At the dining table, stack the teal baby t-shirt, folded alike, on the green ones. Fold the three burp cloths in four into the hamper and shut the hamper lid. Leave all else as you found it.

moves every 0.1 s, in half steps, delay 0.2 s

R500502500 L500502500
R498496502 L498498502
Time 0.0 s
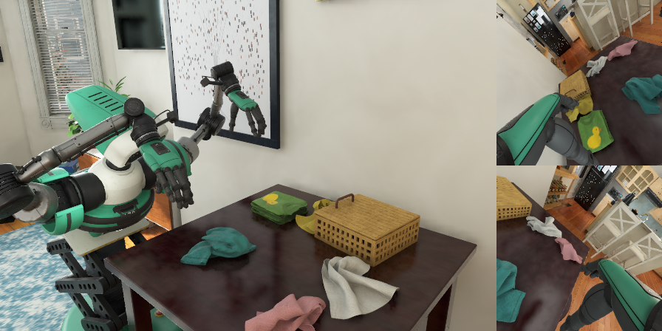C518 R453591472500600501574501433096t515488623i521606624m504606625r487607622l472604602e366576448 L497576573500600500426500567096t515512623i521394624m504394625r487393622l472396602e463585652

R497484504e504490503 L495486503e498482502
R495470503498500498500e503478505 L495472505498500498500e499470506
R495458503e499464508 L495462507e496454509
R495454505e498456512 L495456505e490440508
R498448502e499452514 L498448502e484430507
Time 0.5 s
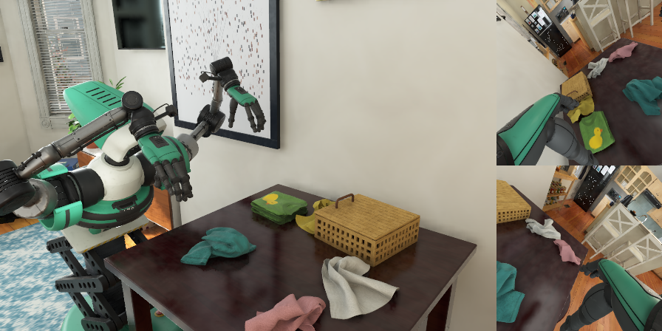C518 R452586472500600500574500433096t515488623i521606624m504606625r487607622l472604602e366574448 L496571574501600499426501567096t515512623i521394624m504394625r487393622l472396602e463582652

R500456498500500500500e498454514 L500454500e486436508
R500462500e494454513 L500462500e488444508
R500468500e494458511 L500468500498500500500e490448508
R500464500e494456511 L500466500e488446510
R500460500e494452513 L500462500e488442508
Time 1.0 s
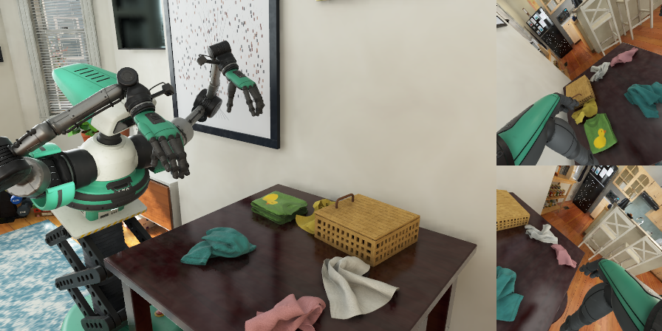C518 R452572472501600500574500433096t515488623i521606624m504606625r487607622l472604602e365562451 L496558575501600499426501567096t515512623i521394624m504394625r487393622l472396602e460566654

R500462500e494454513 L500462500e489440506
R500466498e494456511 L500466500e488442508
R500464498e494454513 L500464500e488440508
R500462500e492452513 L500462500e489438506
R500462500e494452513 L500462500500500500500e489438504
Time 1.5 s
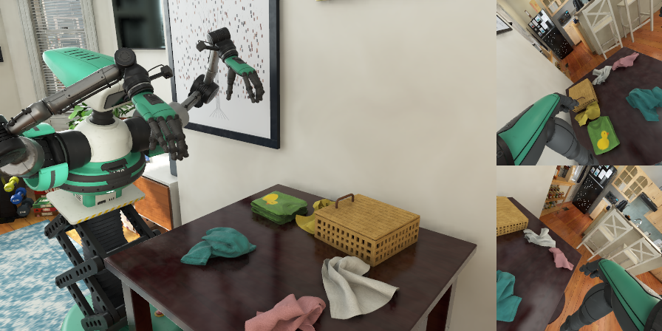C518 R452563472500600500574500433096t515488623i521606624m504606625r487607622l472604602e363551454 L496548574501600499426502567096t515512623i521394624m504394625r487393622l472396602e458552657

R500464498e496454513 L500464500e489440504
R502466498e496454513 L502464498e489440504
R502464498e498454514 L502464498500500500500e491440503
R500468498e498458512 L502468498e493442503
R500478498502500502500e496460509 L502476498502500500500e495450503
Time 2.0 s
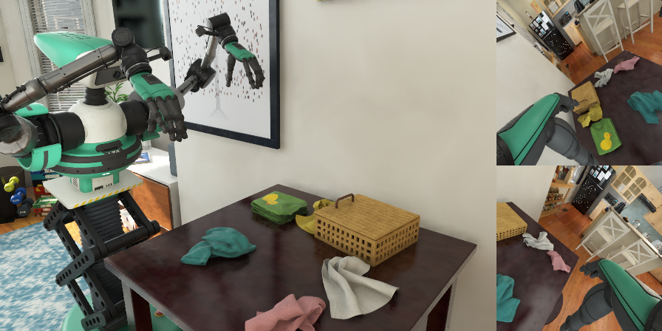C518 R452551472500600500574500433096t515488623i521606624m504606625r487607622l472604602e361539457 L496535574501600499426501567096t515512623i521394624m504394625r487393622l472396602e455536659

R502490498e499474508 L502488498e500466502
Re502492502 L502500498e500486498
R502504498
hold
hold
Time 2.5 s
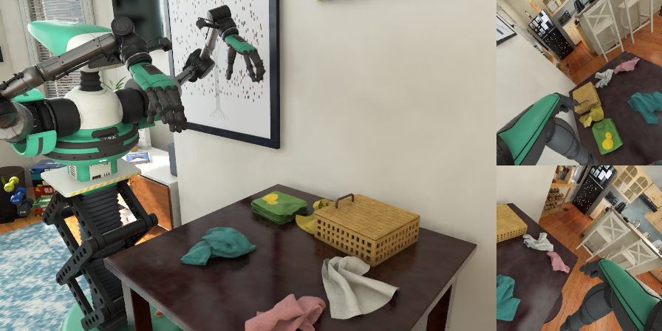C518 R453546472499600501574501433096t515488623i521606624m504606625r487607622l472604602e361531459 L497531574500600500426500567096t515512623i521394624m504394625r487393622l472396602e455526659

hold
hold
R501502504502500498500
R506508509507500495500
R513514517516502493500
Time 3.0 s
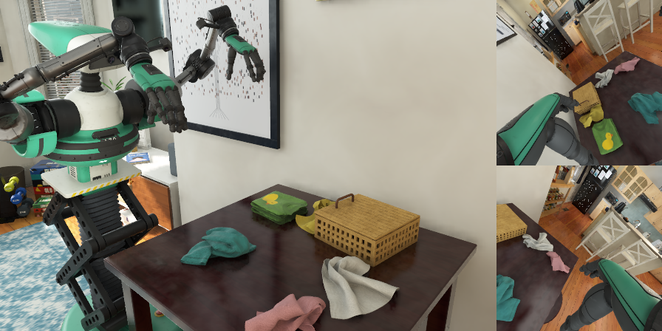C518 R453546472499600501574501433096t515488623i521606624m504606625r487607622l472604602e361532459 L497531574500600500426500567096t515512623i521394624m504394625r487393622l472396602e455527659

R519520528524504490500e500506498
R526524539533504488500e498506498
R530526550541506485500e499512496
R534528559550510484500e505518495
R537524568560514482500e499520494
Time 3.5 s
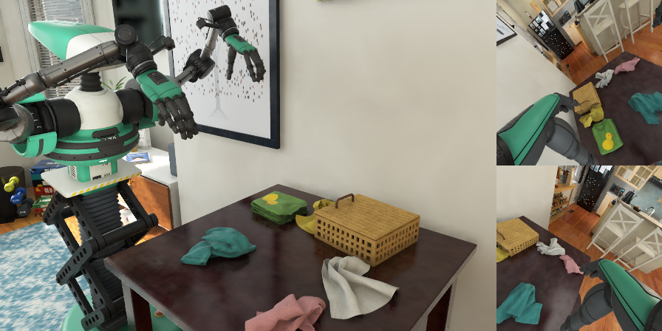C518 R458550478507598519573508432096t515488623i521606624m504606625r487607622l472604602e361534458 L497531574500600500426500567096t515512623i521394624m504394625r487393622l472396602e455527659

R536520573572518484500e501522494
R535510575581522488500e499524494
R533500575591526492500e501528494
R534492569602532498500e496536491
R534482557611536504500e499534494
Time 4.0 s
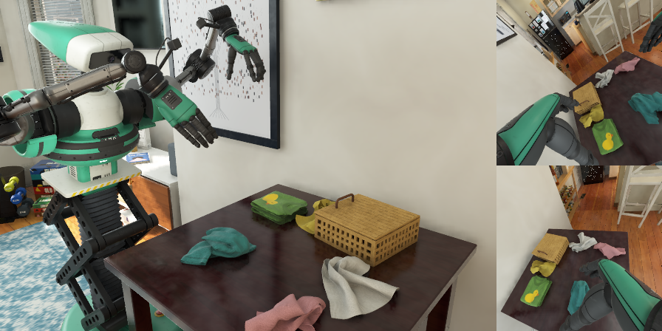C518 R469554501528562573564545437096t515488623i521606624m504606625r487607622l472604602e361540457 L497531574500600500426500567096t515512623i521394624m504394625r487393622l472396602e455527659

R535476541620540511500e495538493
R535468519627542519500e495536495
R535474498634542526500e495544495
R536482482637540531500e496544497
R533498473635538530500
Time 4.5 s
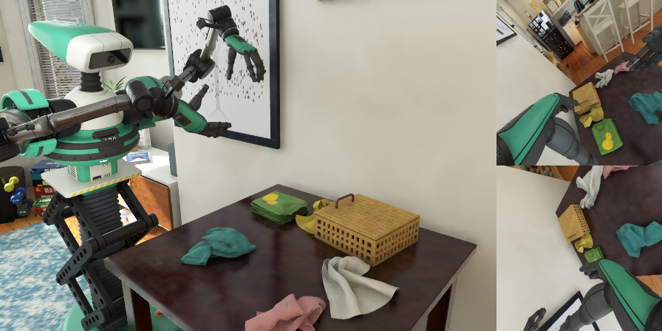C518 R480544513559475577541591498096t515488623i521606624m504606625r487607622l472604602e361550455 L497531574500600500426500567096t515512623i521394624m504394625r487393622l472396602e455527659

R530514471629534529500
R523530476625530528500
R514544480621528526500
R506558479617528525500e506556511
R498576477615528527500e504550511
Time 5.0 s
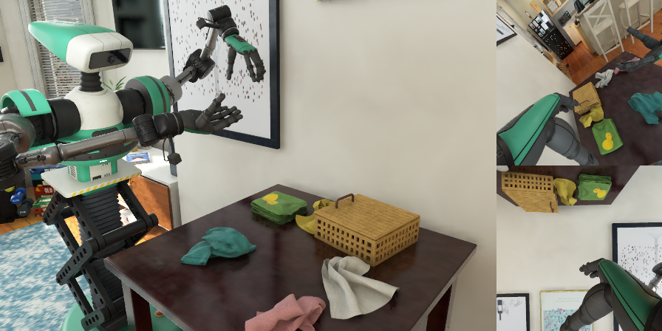C518 R489545503586449495533547582096t515488623i521606624m504606625r487607622l472604602e361564455 L497531574500600500426500567096t515512623i521394624m504394625r487393622l472396602e455527659

R492588478613530528500e504548513
R483600479610532530500e501544514
R474606477608536532500e498536512
R466612474606540533500e499526508
R460612475603544535500e497514504
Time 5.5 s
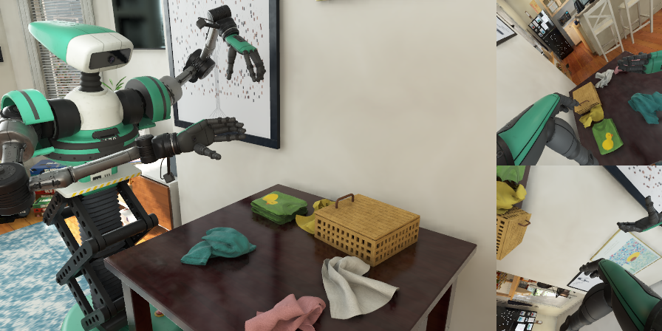C518 R488567495584504445553472580096t515488623i521606624m504606625r487607622l472604602e362579459 L497531574500600500426500567096t515512623i521394624m504394625r487393622l472396602e455527659

R453604477595546535500e498504502
R448592485583546535500e498498500
R445582492571544535500e498494498
R443570498561542533500e499492496
R443560502552538530500e499494496
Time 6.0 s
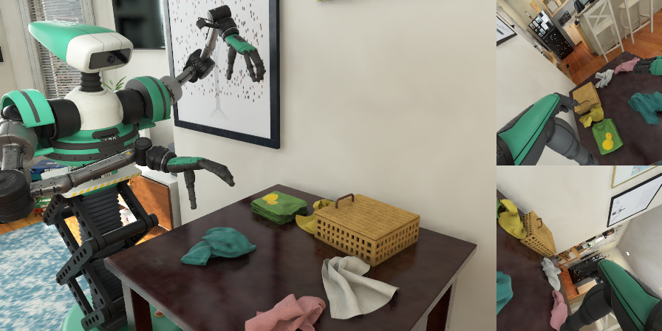C518 R473601490543581460589454501096t515488623i521606624m504606625r487607622l472604602e360584460 L497531574500600500426500567096t515512623i521394624m504394625r487393622l472396602e455527659

R446550507542536528500e499496496
R450540507534532524500e502494498
R458528509527526521500e502494498
R464522508521522518500e502494498
R472516507516516515500e502494500
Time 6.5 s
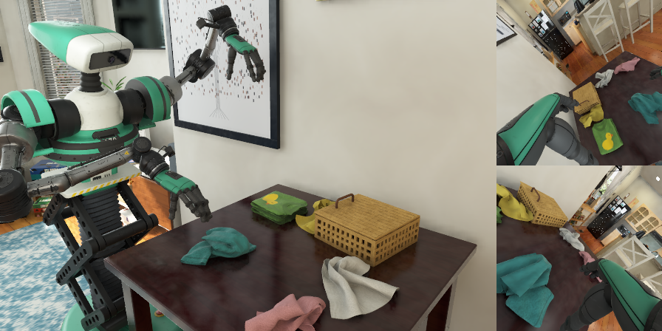C518 R458615492513598488590483460096t515488623i521606624m504606625r487607622l472604602e359583460 L497531574500600500426500567096t515512623i521394624m504394625r487393622l472396602e455527659

R481512505510510510500e502496500
R489508502
R496504501500502502500
hold
hold
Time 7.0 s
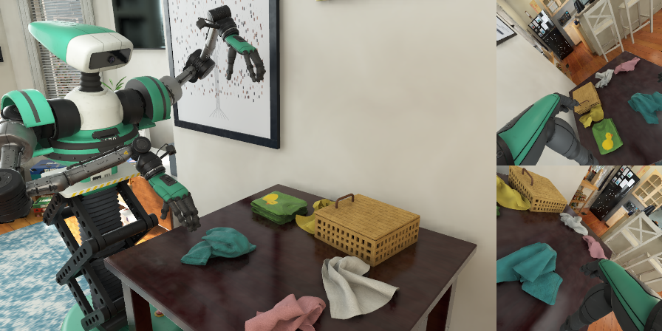C518 R450619494500600500585500447096t515488623i521606624m504606625r487607622l472604602e358583460 L497531574500600500426500567096t515512623i521394624m504394625r487393622l472396602e455527659

hold
hold
hold
R500504500
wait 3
L502506500
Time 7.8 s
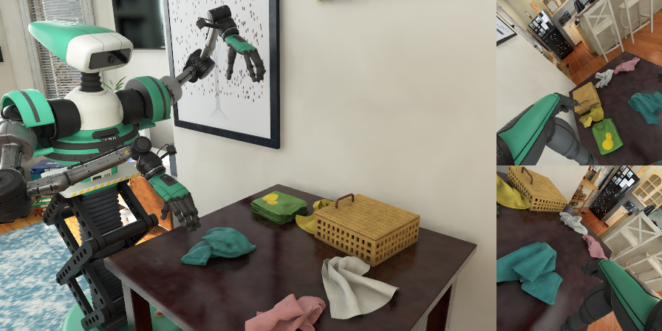C518 R451619494500600500584500446096t515488623i521606624m504606625r487607622l472604602e359583460 L497531574500600500426500567096t515512623i521394624m504394625r487393622l472396602e455527659

L512518500500500502500
L527538499
L541562497500500502500e514526502
L550586493500502502500e518538503
L551608487500504502500e524550500
L545626476500508502500e527558497
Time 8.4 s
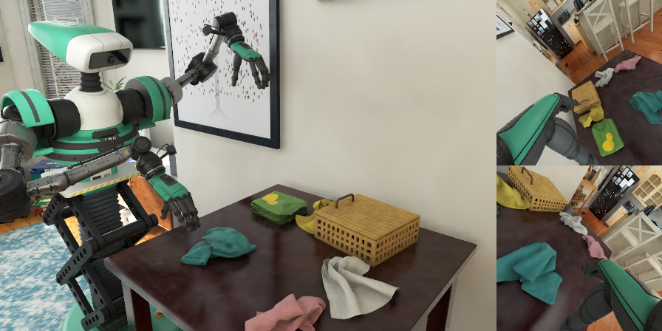C518 R450619494500600500584500446096t515488623i521606624m504606625r487607622l472604602e359583460 L501536573499600500426500567096t515512623i521394624m504394625r487393622l472396602e457531660

L533640465500512500500e528562491
L517648452502518500500e531570485
L496646440502524498500e532572479
L477642435500528498500e529572477
L461628432498528498500e523564474
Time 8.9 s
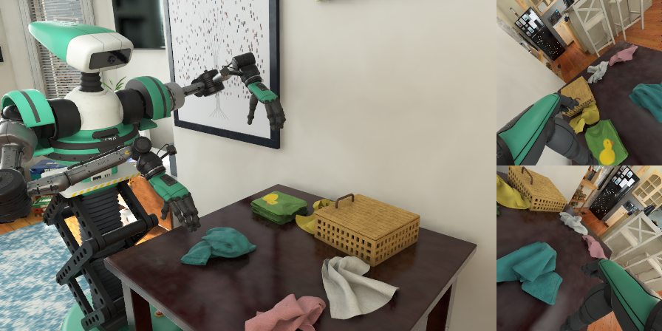C518 R451619494500600500584500446096t515488623i521606624m504606625r487607622l472604602e359583460 L513569567497600500431498573096t515512623i521394624m504394625r487393622l472396602e465548658

R500502500 L451610432498528498500e521554471
L448590438496526497500e517544473
L452568449496522497500e512532478
L464546465496516497500
L477524482498510498500
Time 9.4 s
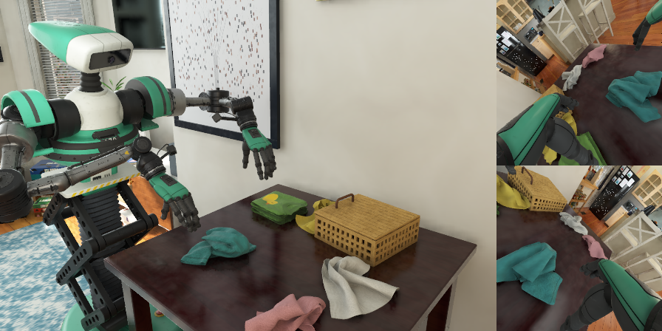C518 R451619494500600500584500446096t515488623i521606624m504606625r487607622l472604602e359584460 L503605548499600501454498589096t515512623i521394624m504394625r487393622l472396602e472565650

hold
L498504500
hold
hold
hold
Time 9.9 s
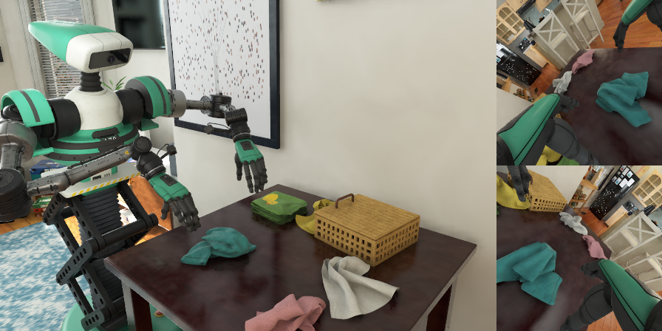C518 R451619494500600500584500446096t515488623i521606624m504606625r487607622l472604602e359583460 L498611542500600500462500592096t515512623i521394624m504394625r487393622l472396602e473568648

hold
R499502508500498498500t500506501i500494501m500494500r500494500l500496502
R497502516499494494500t500511501i500489501m500488500r500488500l500491504
R496504520496492489500t500511501i500488501m500488500r500488500
R498506524494490487500t500512500i500488500m500488500r500488500
R497508528495488485500t500512500i500489500m500488500r500488500l501495503
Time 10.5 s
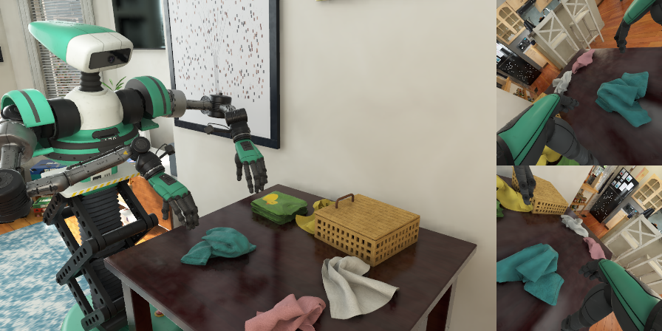C518 R450619496503600499586497449086t515496624i521596626m504597625r488598622l472598605e358584460 L498612542500600500462500592096t515512623i521394624m504394625r487393622l472396602e473568648

R499508530495488483500t500512500i500489500m500488500r500488500l501490503
R499510528495488483500t500512500i500489500m500488500r500488500l500485503
R499512526495488483500t500511500i500489500m500488500r500488500l500485501
R502514523493488482500t500509500i500495500m500495500r500495500l500489500
R504516521493486482500t500502500i500495500m500495500r500496500l500496500
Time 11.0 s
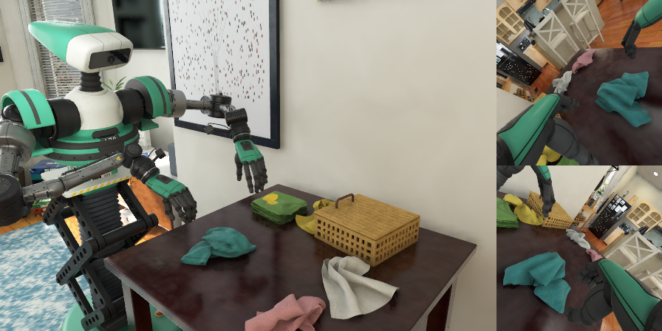C518 R451620504519598495589481459049t515514624i521578626m504579625r488579622l472583610e355587460 L498611542500600500461500592096t515512623i521394624m504394625r487393622l472396602e473568648

R505516519495486483500t500502500l500498500
R505518517495488483500t500502500i500497500m500498500
R505518515493488482500t501512498i500493499m500497499
R505520515493488482500t500502500i500499500m500499500e488506500
R506522513495488483500t500498500i500502500m500501500
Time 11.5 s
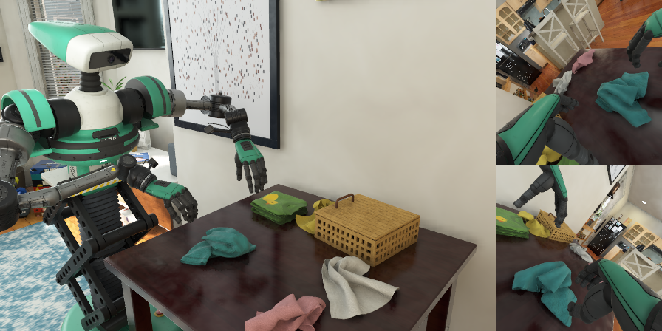C518 R453624509536593492589464471035t515521624i521571626m504572625r488573622l472575609e350591461 L498611542500600500461500592096t515512623i521394624m504394625r487393622l472396602e473568648

R508522512495488483500m500501500
R506522511495486483500m500501500
R506522511495486483500
R506524509495490485500
R509526508496494489500
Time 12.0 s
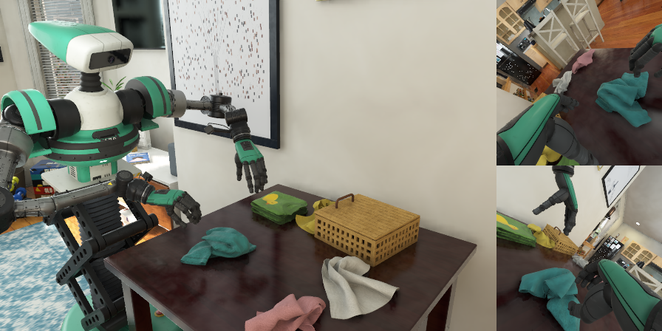C518 R455629513551586493584448484035t515522624i521572625m504572625r488573622l472575609e346594462 L498611542500600500462500592096t515512623i521394624m504394625r487393622l472396602e473569648

R513532504499496496500
R516536501
R517538497
R515538495
R513530496e511504506
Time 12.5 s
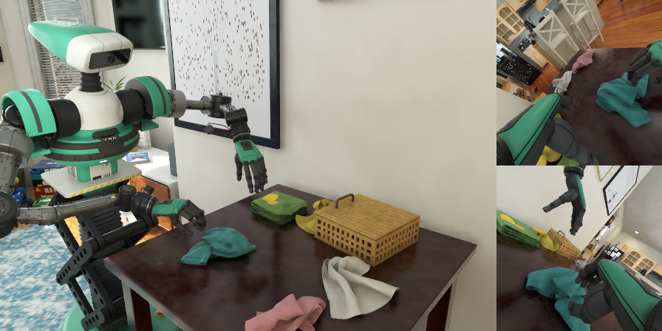C518 R458636514557582493582443489035t515522624i521572625m504572625r488573622l472575609e345599465 L498611542500600500461500592096t515512623i521394624m504394625r487393622l472396602e473568648

R511522496e510500502
R507514497
hold
hold
hold
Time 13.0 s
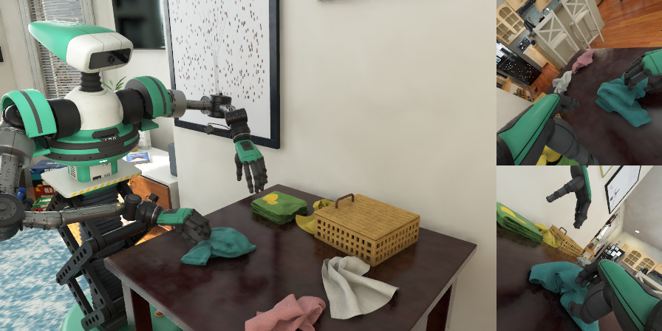C518 R461643513557582493582443489035t515522624i521572625m504572625r488573622l472575609e347601467 L498611542500600500462500592096t515512623i521394624m504394625r487393622l472396602e473568648

R502502500t500497500i500503500m500503500r500503500l500503500
R506502499
R513502498r500502500l500502500
R516502499498500498500
R519502497
R517502497
R517502497
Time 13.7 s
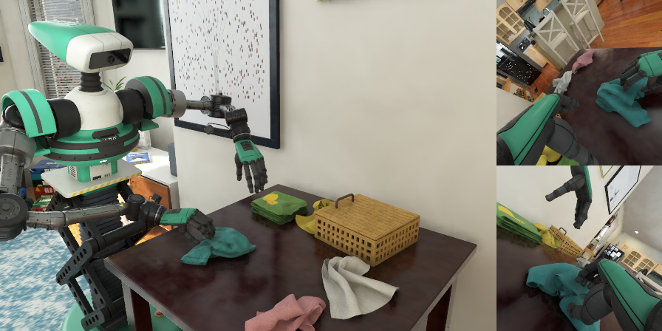C518 R464643513557582493581442490041t515519624i521575625m504575625r488575622l472577609e349601468 L498611542500600500461500592096t515512623i521394624m504394625r487393622l472396602e473568648

R517504497
R514502499
R510502500
hold
hold
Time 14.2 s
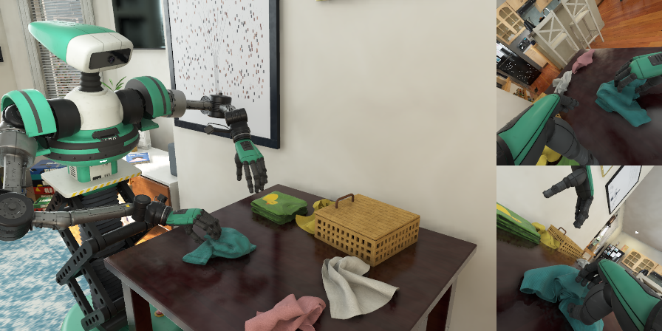C518 R469643512557582493581442490041t515519624i521575625m504575625r488575622l472577609e353602469 L498611542500600500461500592096t515512623i521394624m504394625r487393622l472396602e473568648

hold
Rt500502500i500498500m500499500r500498500l500499500
Rt500505500i500495500m500495500r500495500l500496500
R500502500i500495500r500495500
Rt500504500i500495500m500495500r500495500l500495500
Rt500504500i500494500m500495500r500495500l500495500
Ri500495500m500495500r500495500l500495500
Rt500504500i500494500m500495500r500495500l500495500
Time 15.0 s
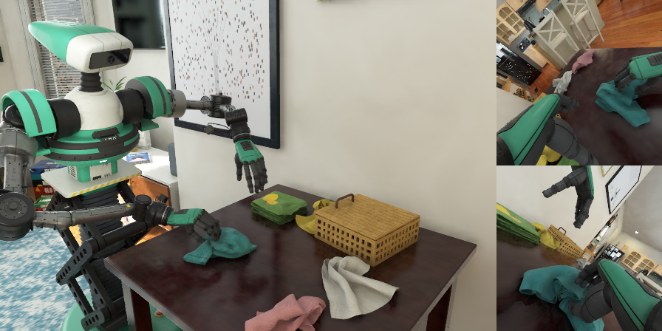C518 R469643512557582493581442490031t515523624i521570626m504570625r488570622l472573609e353602469 L498611542500600500461500592096t515512623i521394624m504394625r487393622l472396602e473568648

Rt500504500i500494500m500495500r500495500l500495500
Rt500504500i500494500m500495500r500495500l500494500
Rt500504500i500494500m500495500r500495500l500494500
Rt500505500i500494500m500495500r500495500l500494500
Rt500505500i500493499m500495500r500494500l501494500
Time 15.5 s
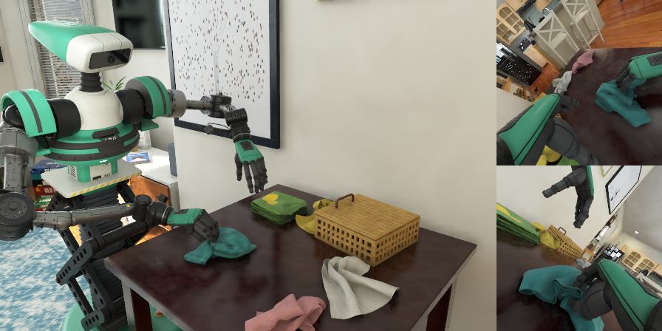C518 R469643512557582493581442490018t515528624i521561626m504562625r488562622l472564609e353602469 L498611542500600500461500592096t515512623i521394624m504394625r487393622l472396602e473568648

Rt500505500i500493499m500495500r500494500l501494500
Rt500506500i500493499m500495500r500494500l500494500
Rt500507500i500494499m500495500r500494500l500494500
Rt499508499i500493498m500494499r500494500l500494500
Rt499504499m500493499
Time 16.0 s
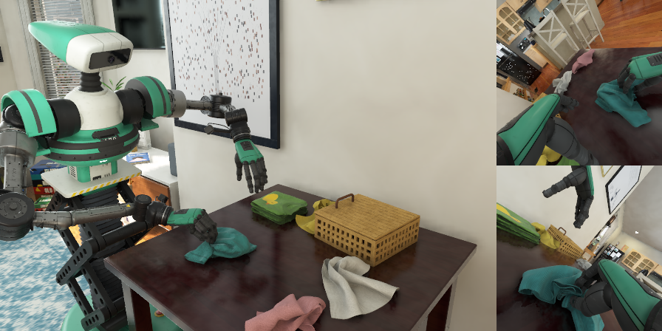C518 R469643512557582493581442490007t516532625i521554626m504555626r488553622l472555610e353602469 L498611542500600500461500592096t515512623i521394624m504394625r487393622l472396602e473568648

Rt500511497i499495498m500497498
Rt502526491i498488495m501494496
Rt504540482i497481491m501491494
Rt505544477i497476488m501487493
Rm501487493
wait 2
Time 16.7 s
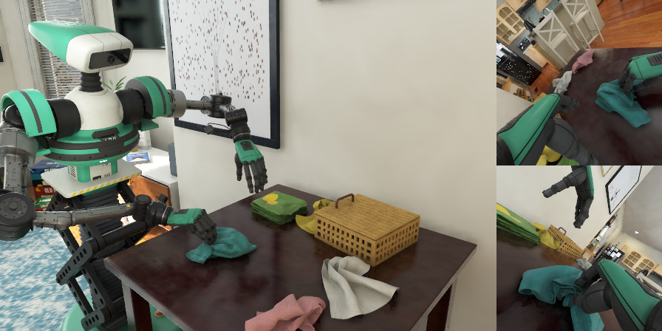C518 R469643512557582493581442490003t516535625i522553626m504553626r487547622l472549610e353602469 L498611542500600500461500592096t515512623i521394624m504394625r487393622l472396602e473568648

hold
hold
hold
R498494498500500502500
R496486497501500504500
R495478495501500508500
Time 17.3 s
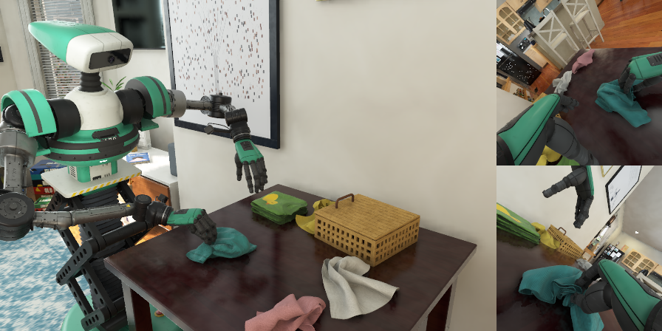C518 R469643512557582493581442490003t516535625i522553626m506553626r487547622l472549610e353602469 L498611542500600500461500592096t515512623i521394624m504394625r487393622l472396602e473568648

R495474493500500510500e510464475
R492472490502500513500
R490470488502500513500
R488472486502500513500
R486476485501500514500
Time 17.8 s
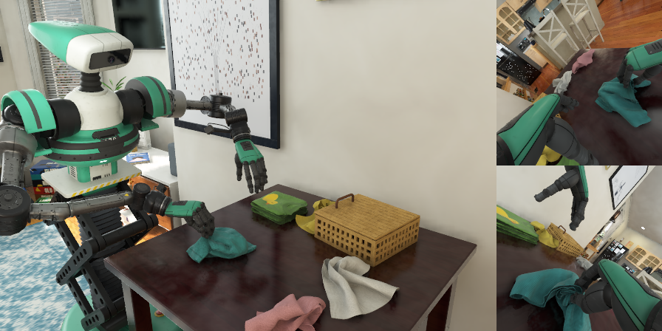C518 R467636510550587493586450489003t516535625i522553626m506553626r488547622l472549610e354595465 L498612542500600500461500592096t515512623i521394624m504394625r487393622l472396602e473569648

R483478483501500514500
R481478480501500514500
R479480480503500517500
R477482480503500517500
R477486480501500514500
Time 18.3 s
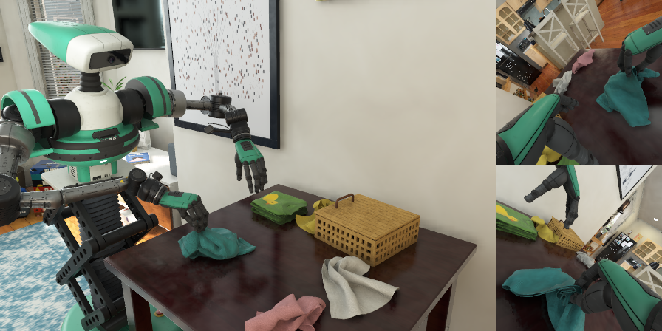C518 R462629505538592495592462488002t516535625i522553626m506553626r488547622l472549610e353586460 L498611542500600500461500592096t515512623i521394624m504394625r487393622l472396602e473569648

R477490480502500513500e488464486
R480492484502500511500
R486496489501500508500
R491500494
hold
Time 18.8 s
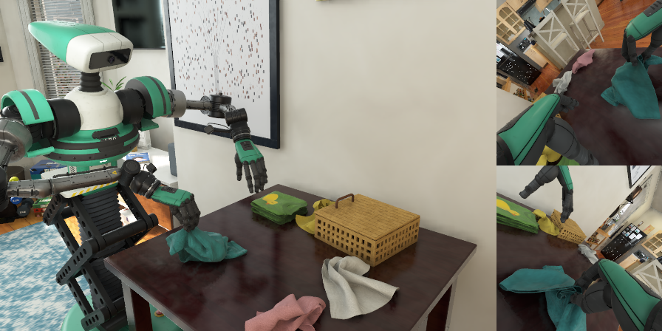C518 R456626500527596497596473488002t516535625i522552626m506553626r488547622l472549610e350578456 L498611542500600500461500592096t515512623i521394624m504394625r487393622l472396602e473568648

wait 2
R500502500
hold
L498502502t500496501i500504501m500504500r500505500l500503502
L489506502t500490501i500510501m500510500r500510500l500507504
L479510504498500500500t500489501i500512501m500512500r500512500l500509504
L471514505496502499500t500487500i500512500m500512500r500512500l501509504
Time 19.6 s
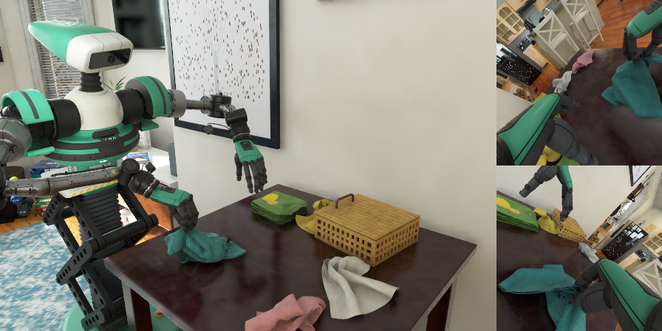C518 R455625500526597497596474488002t516535625i522552626m506553626r488547622l472549610e349577455 L497612543500600500462500592096t515509624i521397625m504396625r488396622l472397603e473568648

L465516504t500488500i500511500m500512500r500512500l501508503
L461518503498502500500t500488500i500511500m500512500r500512500l500509502
L459520503496502499500t500487500i500511500m500512500r500512500l500512501
L459522503t500494500i500507500r500507500
L459522501496502499500t500492500m500502500r500505500l500506500
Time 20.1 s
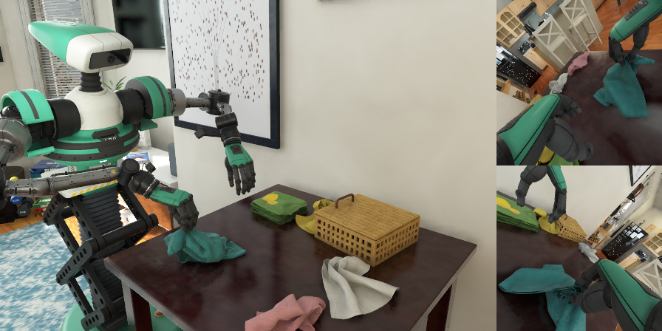C518 R455625500526597497596474488002t516535625i522552626m506553626r488547622l472549610e349577455 L490615543501600498463502593062t515492624i521415626m504414625r488415622l473411609e471565651

L462524499t500502500m500501500r500501500l500501500
L464524500496500499500t500497500i500504500m500504500r500503500l500503500
L464524496496502499500t501490498i500507499m500504499
L466526496496502497500t500499500i500501500m500501500r500501500l500501500
L467526492t500496500i500503500m500502500r500501500l500501500
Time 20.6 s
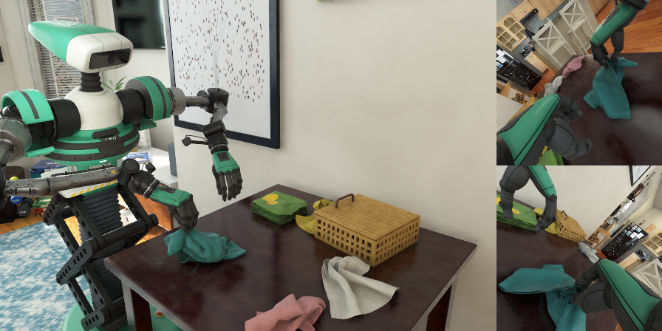C518 R455625500526597497596474488002t516535625i522552626m506553626r488547622l472549610e349577455 L479620543502600495464506593046t515484625i521423626m504423625r488423622l473421609e469564653

L467526492496502499500t499503500i500499500m500501500
L471526491t500501500m500501500
L474526487498502500500
L474526485496502499500
L474528485
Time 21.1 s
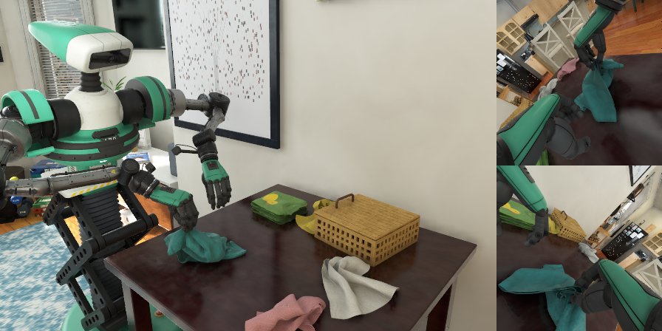C518 R455625500526597497596474488002t516535625i522552626m506553626r488547622l472549610e349577455 L470628541503600491466509593039t515480624i521426625m504426625r488425622l472423609e469569652

L477528484
L477528482
L477530482
L479530482
L481530482e500530480
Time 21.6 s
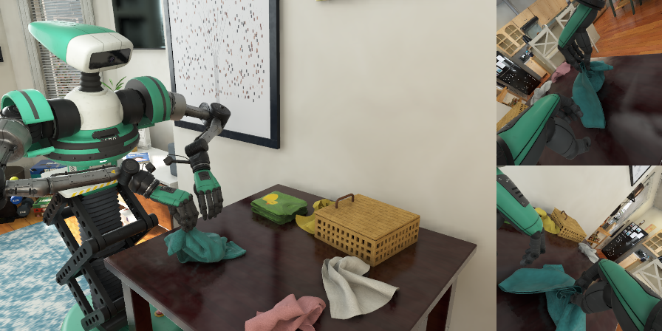C518 R455625500526597497596474488002t516535625i522552626m506553626r488547622l472549610e349577455 L463635536503599490467510594040t515480624i521426625m504426625r488425622l472423609e469580648

L482526485
L486520487
L489516492
hold
hold
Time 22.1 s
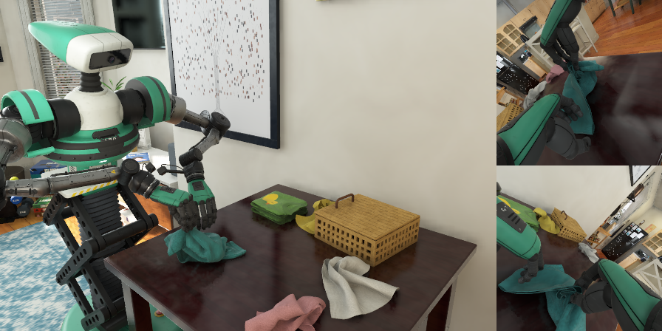C518 R455625500526597497596474488002t516535625i522552626m506553626r488547622l472549610e349577455 L459641532503599490467510594040t515480624i521426625m504426625r488425622l472423609e468588643

hold
hold
hold
L500504500
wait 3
L500504500
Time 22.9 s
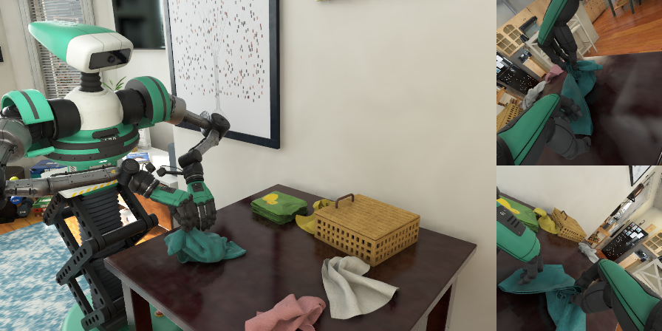C518 R455625500526597497596474488002t516535625i522552626m506553626r488547622l472549610e349577455 L458642532503599490467510594040t515480624i521426625m504426625r488425622l472423609e468589642

L500508500
L500510500
L500512500
L500512500
L500512500
L500512500
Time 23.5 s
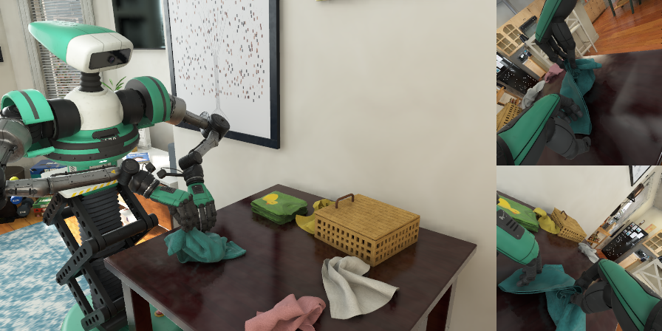C518 R455625500526597497596474488002t516535625i522552626m506553626r488547622l472549610e349577455 L458644532503599490467510594040t515480624i521426625m504426625r488425622l472423609e468590642

L498514500
L498514500
L500512500
L500512500
L500512500
